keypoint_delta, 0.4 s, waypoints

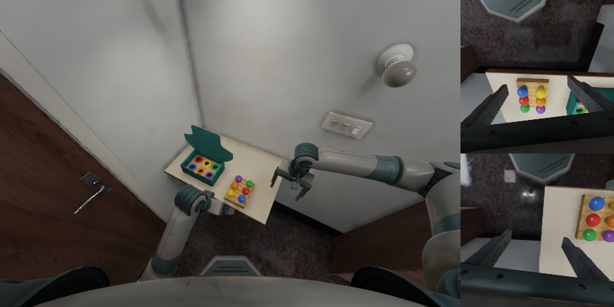R 255 658 321, 0 100 0, -83 0 55, 110. L -54 674 254, 24 93 27, -92 13 36, 128. Base. Head 0 50. Camera 826, 0 77 64, 100 0 0

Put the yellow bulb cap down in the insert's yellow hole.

R505501498498500501498499501 L574515618477489505463529470 B500499500
